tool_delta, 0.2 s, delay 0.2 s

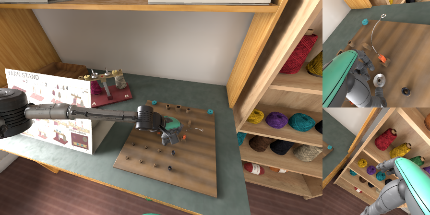R 428 73 139, 0 100 0, 21 0 98, 96, tips 15 -12 123, 21 106 124, 4 106 125, -13 107 122, -28 104 102. L 40 484 305, 5 100 -6, -71 0 -70, 25, tips 16 -19 107, 16 -75 108, 6 -44 74, -10 -41 66, -21 -40 59. Base. Head 12 39. Camera 509, -1 70 72, 100 2 0

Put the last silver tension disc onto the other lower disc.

R500500500t500500500i500500500r500500500 L497499513501501500499t500501500i500500500m500500500r500500499l500500500 B500500500 E501500
